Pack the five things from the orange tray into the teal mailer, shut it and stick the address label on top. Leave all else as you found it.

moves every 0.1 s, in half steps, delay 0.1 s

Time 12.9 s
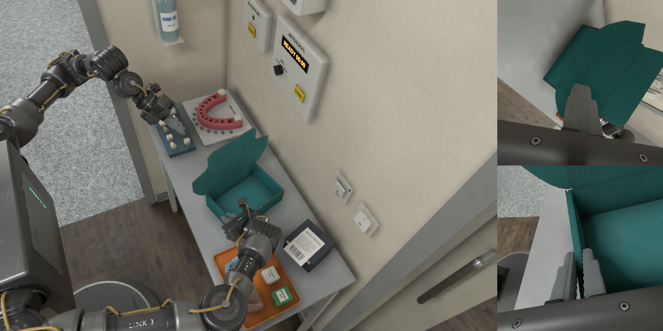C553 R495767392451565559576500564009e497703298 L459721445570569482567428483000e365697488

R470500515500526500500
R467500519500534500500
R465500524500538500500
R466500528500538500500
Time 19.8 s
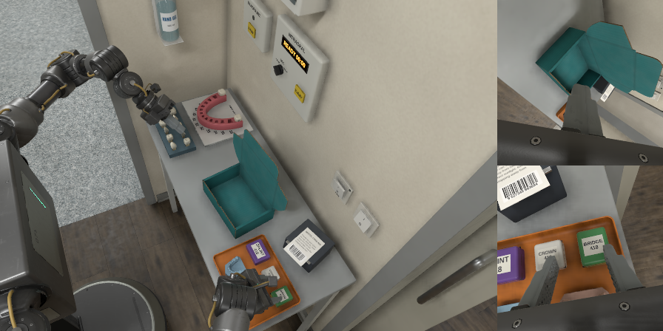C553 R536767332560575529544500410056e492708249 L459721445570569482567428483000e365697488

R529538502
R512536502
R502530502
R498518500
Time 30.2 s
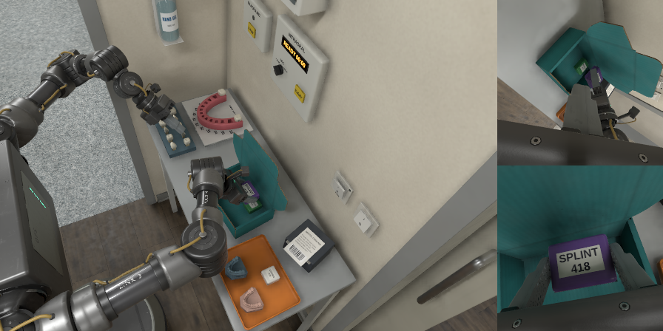C553 R514755413557575534551500414071e485688331 L459721445570569482567428483000e365697488

R485504559500496500500
R493502532
hold
R500500500
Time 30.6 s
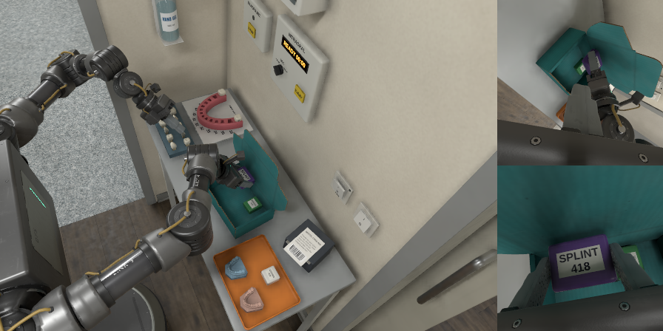C553 R511756427556575535553500415071e477689342 L459721445570569482567428483000e365697488

hold
hold
R500524500
R500548500
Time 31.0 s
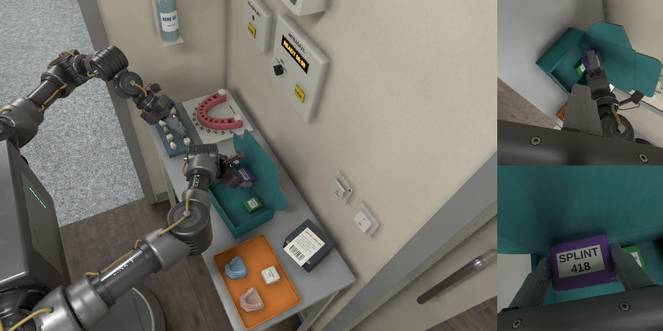C553 R511756427556575536553500415071e477689342 L459721445570569482567428483000e365697488

R500570498
R502572498
R500562500
R498544500
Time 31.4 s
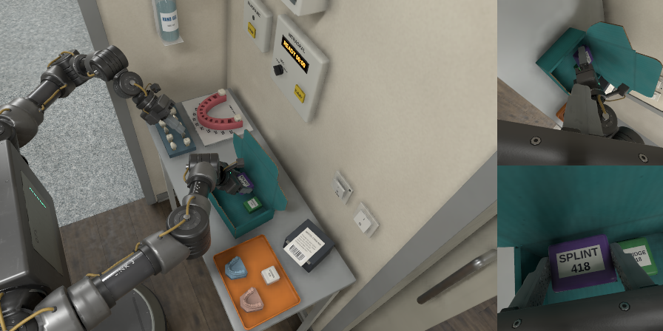C553 R511766427556575535553500415071e476697343 L459721445570569482567428483000e365697488

R498534500
R500528500502498500510
R500518498502500500508
hold
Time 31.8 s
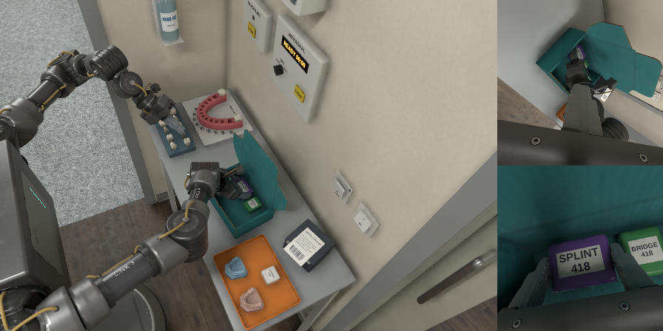C553 R511776427556574536554500416071e474702343 L459721445570569482567428483000e365697488

R500500500500500500500
hold
hold
hold
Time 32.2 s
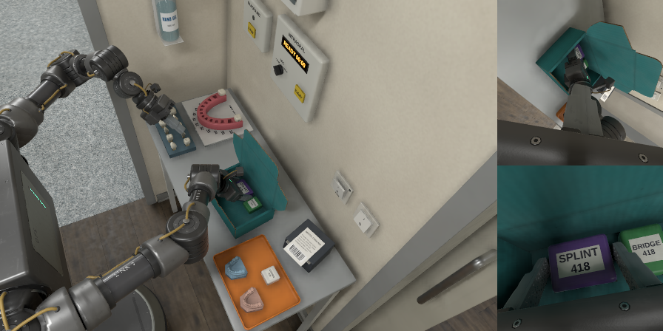C553 R511777427556574536554500416079e474703343 L459721445570569482567428483000e365697488

R498474498
R495444497
R495414495
R494408487500500500477
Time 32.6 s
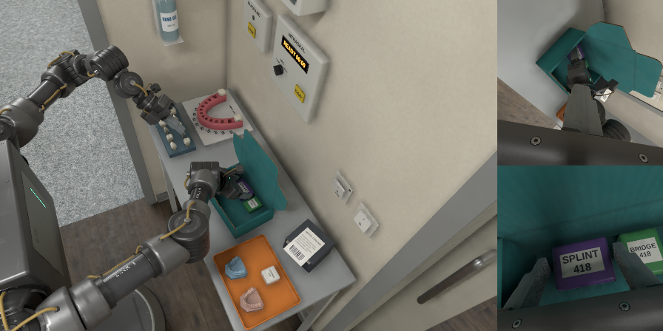C553 R511772427556574536554500416079e476700342 L459721445570569482567428483000e365697488

R504420461500502498500
R516442433
R528470407502504498500
R534488393502504498500
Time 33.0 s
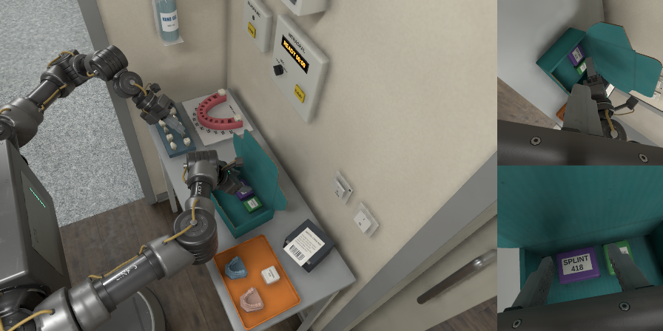C553 R511756420557574536553500415059e482690335 L459721445570569482567428483000e365697488

R535500387502504498500
R534502385501504496500
R533502387501504496500
R533502386501504496500
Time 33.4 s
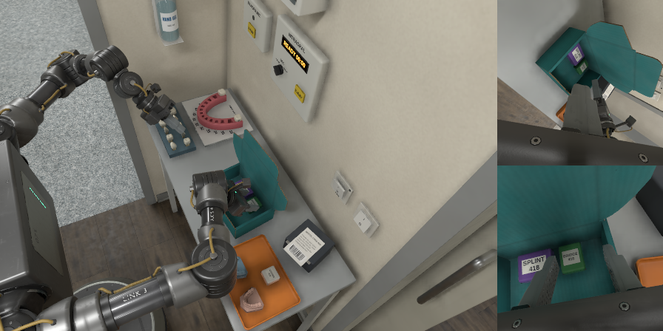C553 R518754398560572536551500414056e493689316 L459721445570569482567428483000e365697488

R533502387502504498500
R533508387502504498500
R533514389502504498500
R531520392502504498500
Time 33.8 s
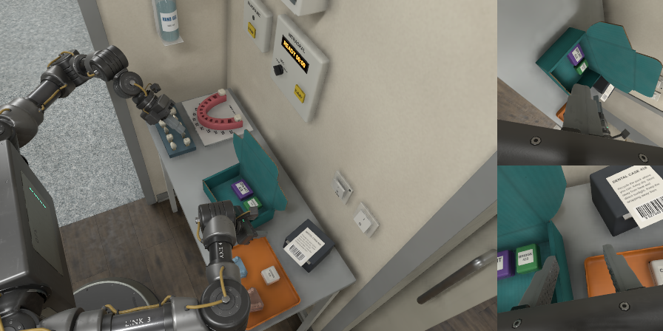C553 R524755376563569535549500413056e499690294 L459721445570569482567428483000e365697488

R530526394501504496500e501512389
R526530399501504496500
R521526418502504498500
R517518441
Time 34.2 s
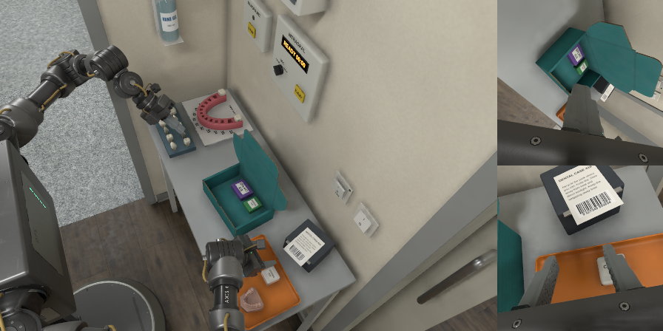C553 R530759357565568534547500412056e500693271 L459721445570569482567428483000e365697488

R509510468
R502504488500500498500
hold
hold
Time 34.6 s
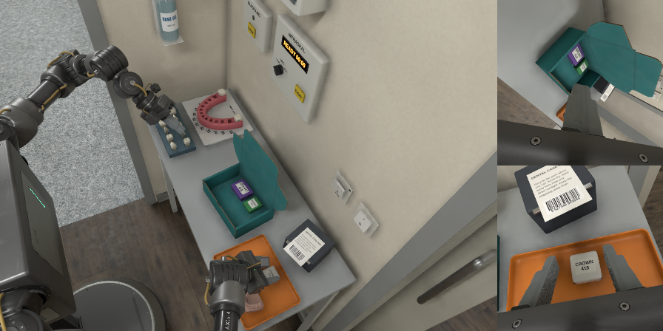C553 R533762346566567534545500411056e498695262 L459721445570569482567428483000e365697488

hold
R507522503
R511544506
R511558506
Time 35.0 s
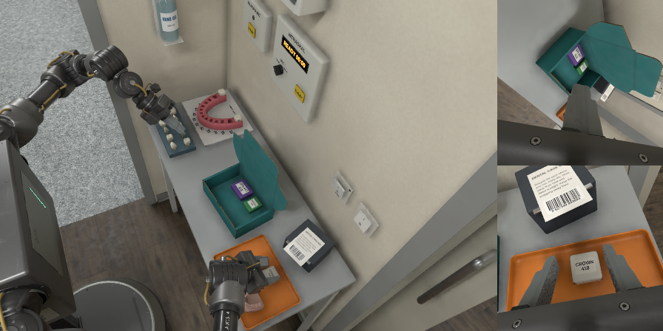C553 R533763346566567534545500411056e498696262 L459721445570569482567428483000e365697488

R507554505
R503546504
R500536500
R498520500
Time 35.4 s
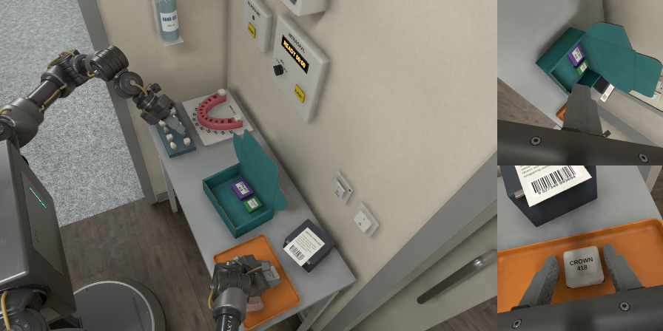C553 R535774347566567533545500411056e497703263 L459721445570569482567428483000e365697488

hold
R500500500500502502500
R500500500500502502484
hold
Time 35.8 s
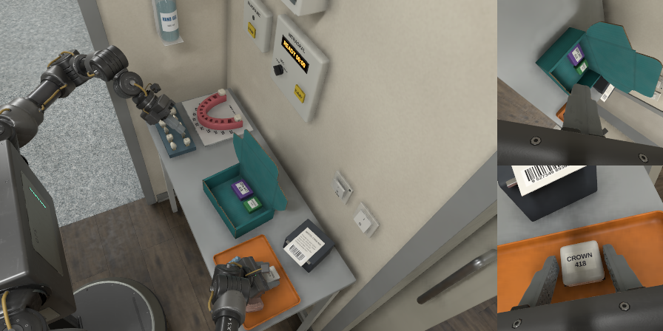C553 R535777347566567533545500411056e497704263 L459721445570569482567428483000e365697488

hold
hold
hold
hold
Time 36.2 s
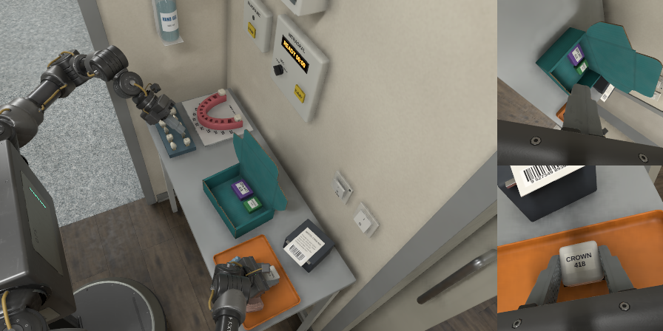C553 R535777348566567533545500410045e497704263 L459721445570569482567428483000e365697488

R500500500500500500494
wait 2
R500474500
R498448502e508466501
R496422515e512454514
R491412530e514448536
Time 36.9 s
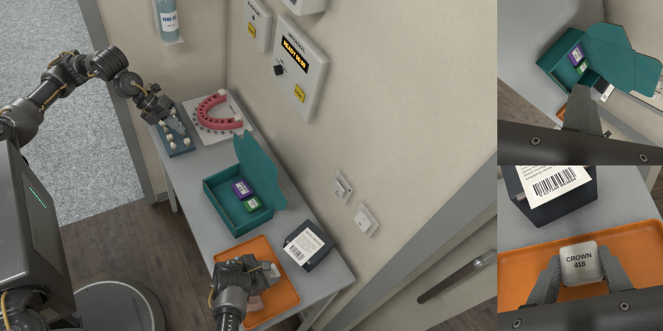C553 R535771348566567533545501411045e498701263 L459721445570569482567428483000e365697488

R486414553e516452562
R481430572500498498500e511456581
R476456591
R472480602500496500500
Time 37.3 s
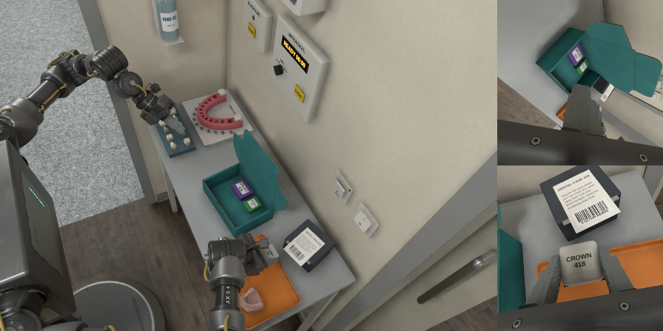C553 R531755359566567534546500411045e500692273 L459721445570569482567428483000e365697488

R468498606
R470502604500496500500
R468504606500496500500
R468504604500496500500
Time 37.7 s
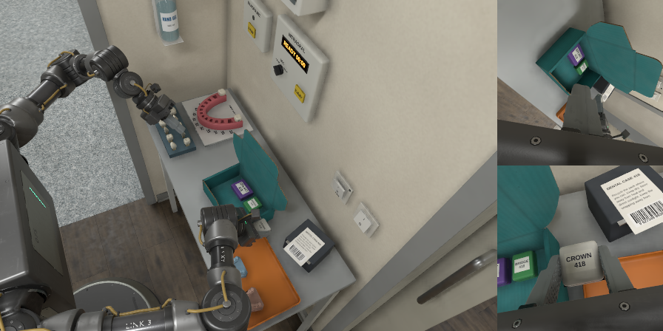C553 R526754377565567535547500412045e499691295 L459721445570569482567428483000e365697488

R468504604500496500500
R468502606500494500500
R468502604
R468502604502496498500
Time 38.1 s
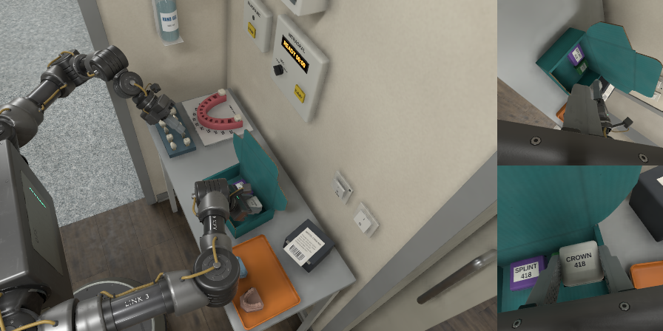C553 R519755401564568537550500414045e493693315 L459721445570569482567428483000e365697488

R470504602502496498500
R471504596500494500500
R476502579
R483500557
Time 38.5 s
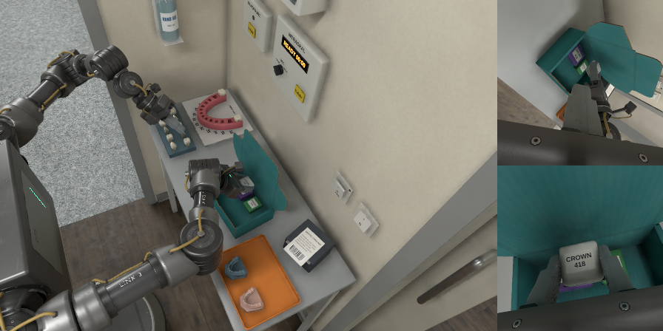C553 R513756421563567539553500415045e484694332 L459721445570569482567428483000e365697488

R491500530502498500500
hold
hold
hold
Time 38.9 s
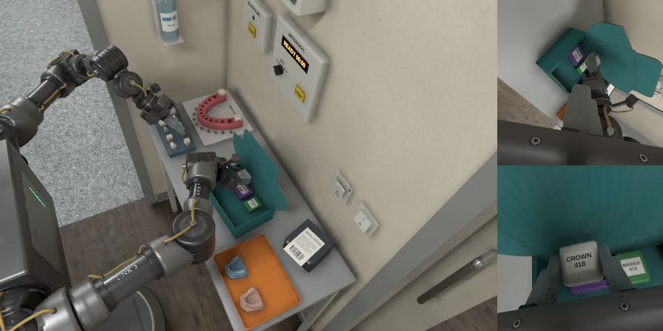C553 R511756427562567540554500416045e479694339 L459721445570569482567428483000e365697488

R500500500
R500514502
R500538500
R500554498e491524506
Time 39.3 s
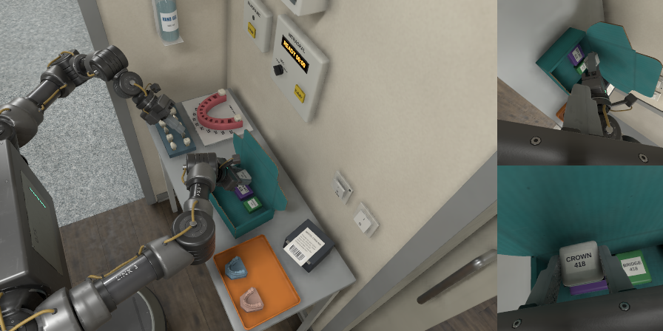C553 R511757427562567540554500416045e479695339 L459721445570569482567428483000e365697488

R498552498500500498500
R498542500
R498538498
R500526498500500500510
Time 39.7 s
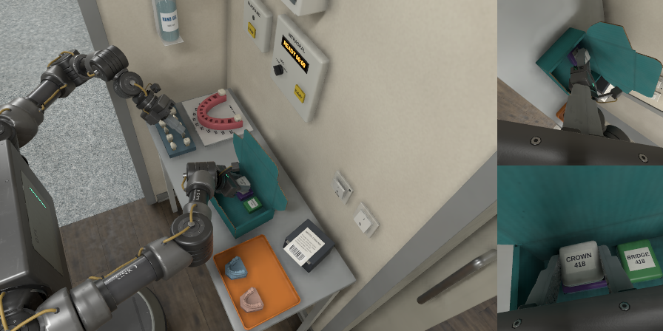C553 R511768427563567540554500416045e478700340 L459721445570569482567428483000e365697488

R502514498500500500508
hold
R500500500
hold
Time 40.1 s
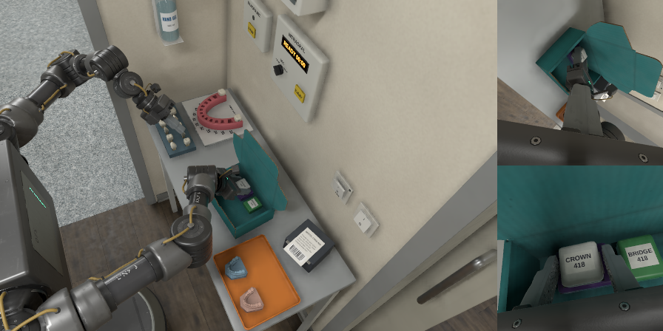C553 R511771427563567540554500416053e477702340 L459721445570569482567428483000e365697488

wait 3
R498474498
R495448493500500500529
R495424481500502502500
R496424462
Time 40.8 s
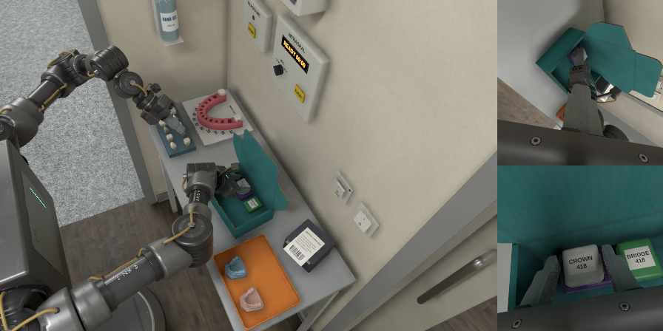C553 R511766426563567540554500416053e478699339 L459721445570569482567428483000e365697488

R502446433497502505500
R509478405495502507500
R517496390493504509500
R518502386496504511500
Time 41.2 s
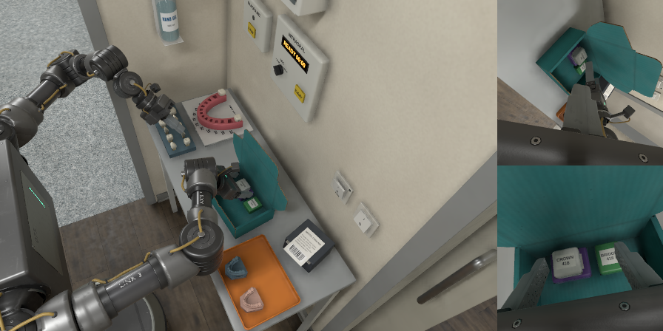C553 R511756415561569538553500415082e486693330 L459721445570569482567428483000e365697488

R516502386494504511500e541482415
R514504386493504509500e538464417
R515502388493504509500e532448420
R514504384494506511500e527460413
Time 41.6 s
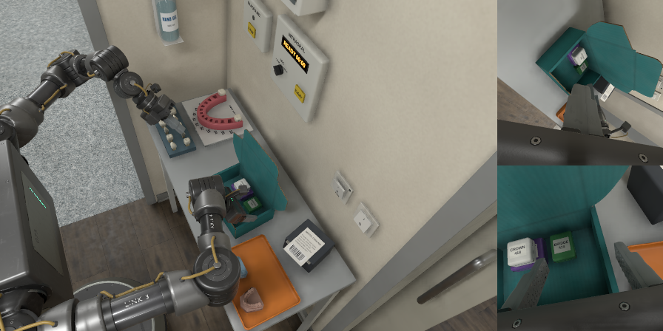C553 R514756392558574534551500414082e494690313 L459721445570569482567428483000e365697488

R510508385494506511500e521462414
R502512384494504511500e519466416
R485520393492504511500e511476427
R469528404492506513500e506476448
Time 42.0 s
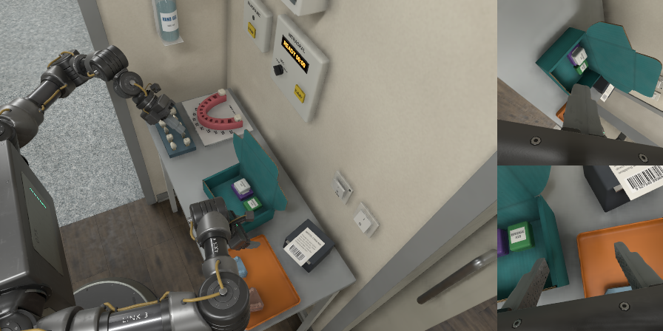C553 R516757373554578530548501412082e499682295 L459721445570569482567428483000e365697488

R462530427492506513500e501480469
R468524448
R482514475497502505500
R493506491
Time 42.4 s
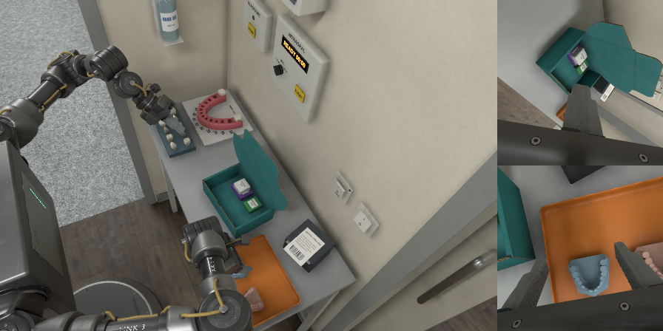C553 R510762354548584525545500411082e500679287 L459721445570569482567428483000e366698488

hold
hold
hold
R504524501
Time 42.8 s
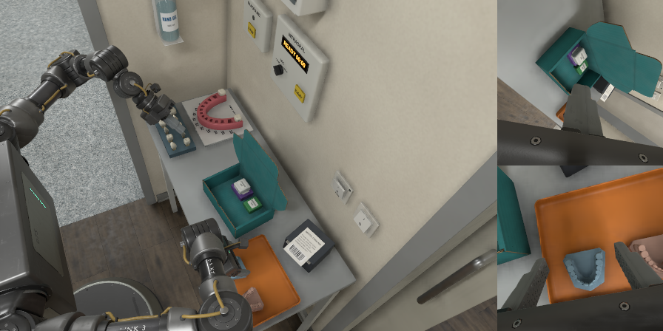C553 R509763353548584524545500411082e500679287 L459721445570569482567428483000e366697488

R506548501498500502500
R506560501
R507556503
R502548502
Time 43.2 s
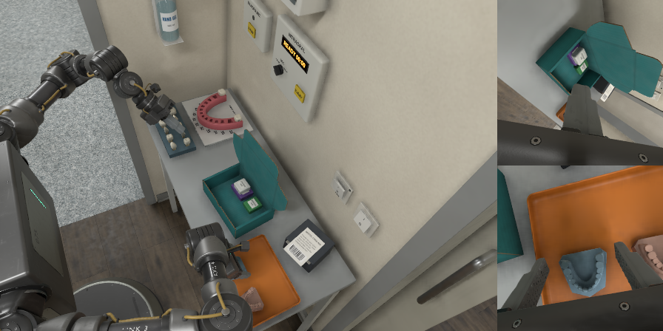C553 R510769353547585523545500410082e500685287 L459721445570569482567428483000e366698488

R500538500
R498520500
R500508500
R500500500
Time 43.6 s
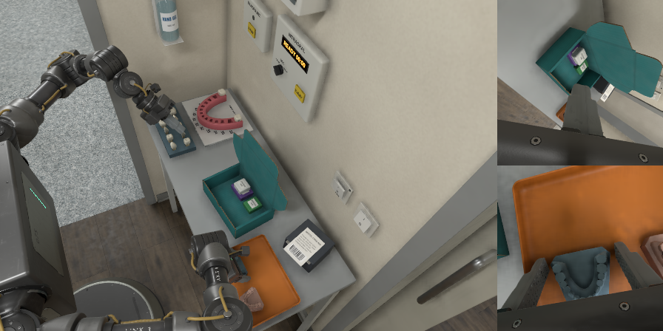C553 R510778354547585523545500411082e500691287 L459721445570569482567428483000e366698488

R500500498500500500482
hold
hold
hold
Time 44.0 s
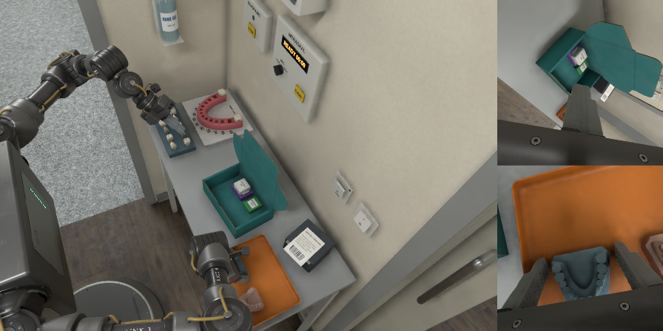C553 R510778354547585523545500411075e500691287 L459721445570569482567428483000e366698488

hold
hold
R500500500500500500492
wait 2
R500476502
R501450504
R499422516e501440516
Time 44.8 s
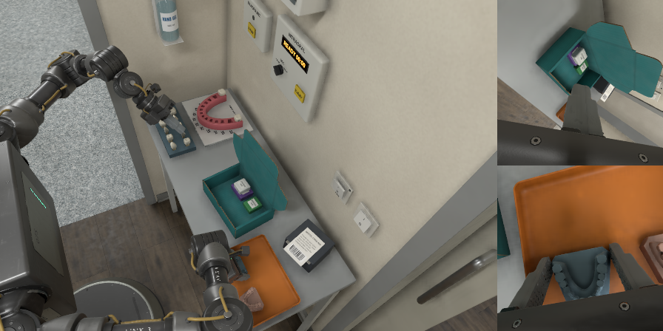C553 R510776354547585523545500411071e500690287 L459721445570569482567428483000e366698488

R494412529e497432533
R492414552e489420556
R489430569500498500500e482422568
R487456587e478448580
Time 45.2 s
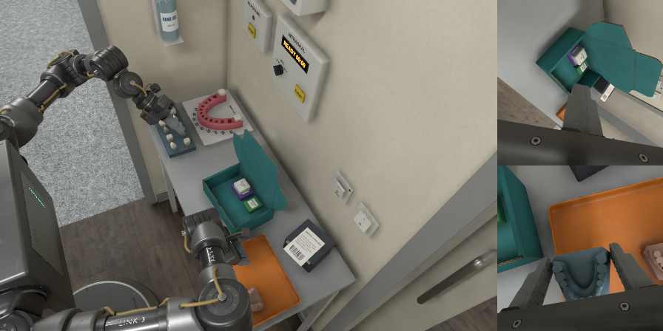C553 R509761359547585524545500411071e499677292 L459721445570569482567428483000e365697488

R487478599500496500500e477478585
R486496603500494500500
R484504604500494500500
R484506606500494500500
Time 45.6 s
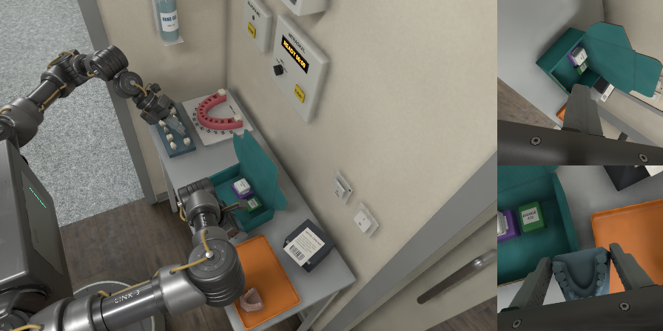C553 R507756381546585525548500412071e494671310 L459721445570569482567428483000e365697488

R484504606
R484504604502494500500
R482504604502494500500
R486504601502494498500
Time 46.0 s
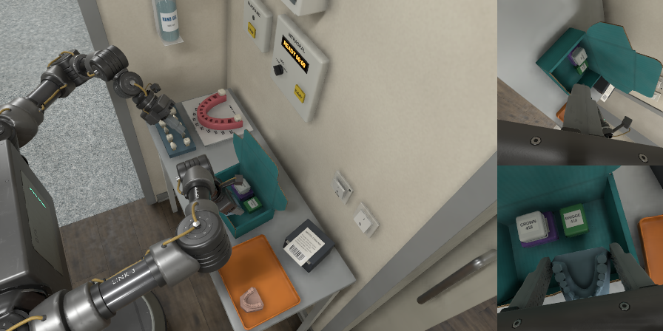C553 R503757402545585526551500414071e487674327 L459721445570569482567428483000e365697488

R487504595502496498500
R488504579502496500500
R491502556
R497500531500498500500
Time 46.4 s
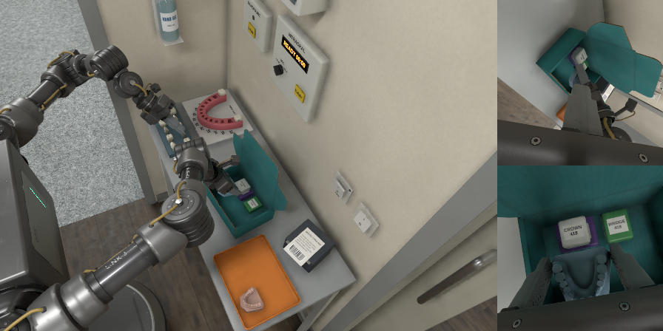C553 R501758420544585528553500415071e477678342 L459721445570569482567428483000e365697488

hold
hold
R500498498
hold
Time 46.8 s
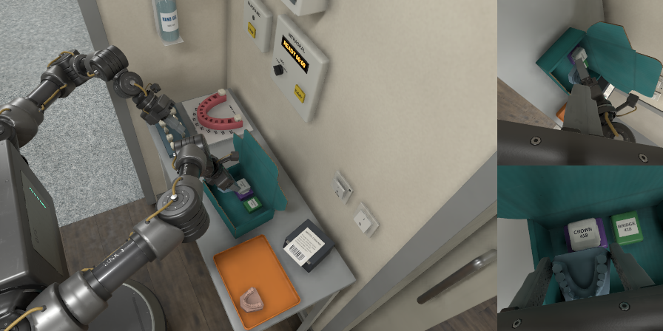C553 R500758422544585528554500416071e474679346 L459721445570569482567428483000e365697488

R500512500
R500534498
R500556498
R500568500502500500500
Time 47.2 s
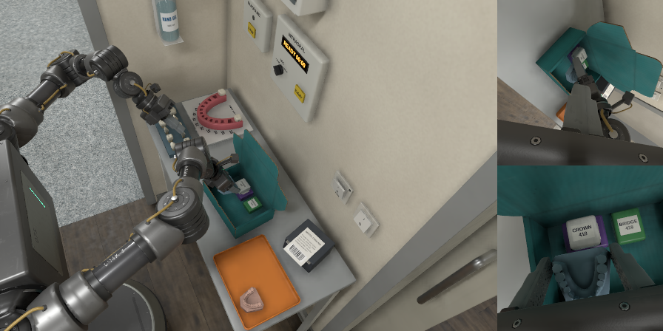C553 R500762422544585528554500416071e474681346 L459721445570569482567428483000e365697488

R500568500
R500554498
R498538498
R500530498
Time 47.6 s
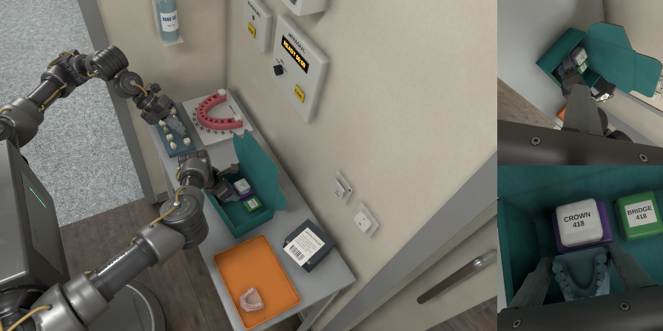C553 R500774422544585529554500416071e473690346 L459721445570569482567428483000e365697488

R500524500500500500510
R500512500500500498508
hold
hold
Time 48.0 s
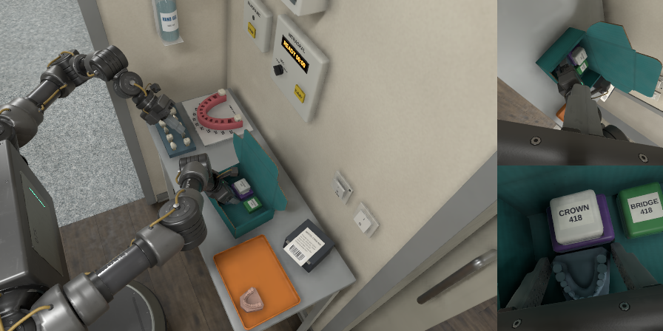C553 R500778422545585528554500416081e472693347 L459721445570569482567428483000e365697488

hold
hold
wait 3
R500476498
R497446496
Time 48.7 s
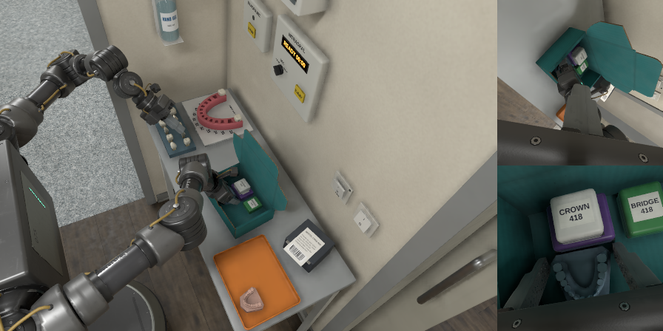C553 R500778422545585528554500416079e472693347 L459721445570569482567428483000e365697488

R495414497
R494406489500500500503
R502418461500502500500
R515442429
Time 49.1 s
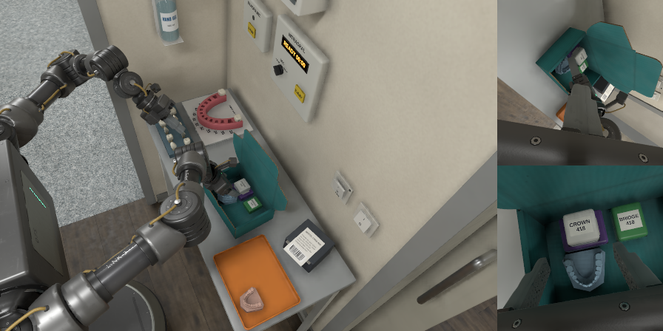C553 R499762421545585529554500416079e475684345 L459721445570569482567428483000e365697488

R527470405500504500500
R533490391500504502500
R534502385500504502500
R534502385498504500500e549486403
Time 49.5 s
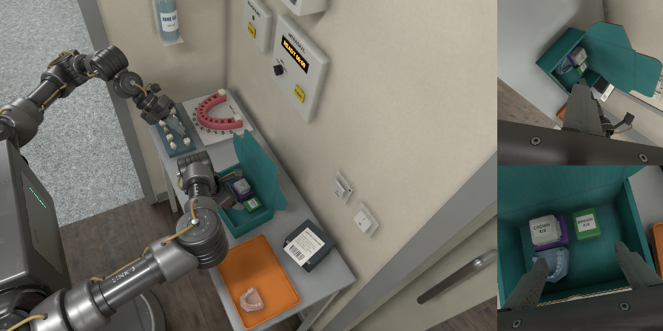C553 R504756402545585528552501414082e485677330 L459721445570569482567428483000e365697488

R533502387498504500500e542486404
R533500387500504500500e537488401
R533502387500504500500
R533502387500504500500
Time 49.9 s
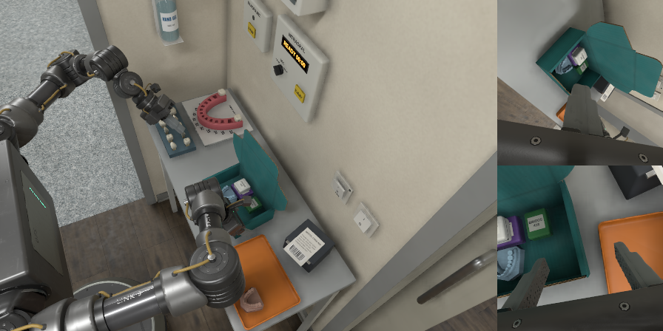C553 R510756382546584527550500413082e495674310 L459721445570569482567428483000e365697488

R529508386498504500500
R525510387498504502500
R521516387
R519518388500504500500
